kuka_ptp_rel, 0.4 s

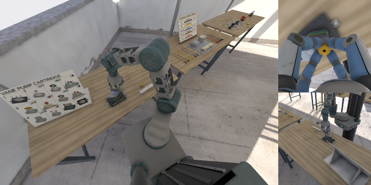R joints 48 -84 19 103 0 58 -165, 480 103 123, 0 0 -100, -93 -36 0, 21, tips 0 -20 156, 19 0 158, 0 20 157, -21 0 157. Torso joints 579. Base. Camera 5 134 719, 51 -23 -83, -41 -91 0

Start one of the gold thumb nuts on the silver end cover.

PTP_REL {A1 0.03, A2 0.10, A3 1.10, A4 0.51, A5 -0.02, A6 -1.50, A7 -3.14}
GRIP(5.5)
SET_index({index_x -0.1, index_y 0.0, index_z -1.0})
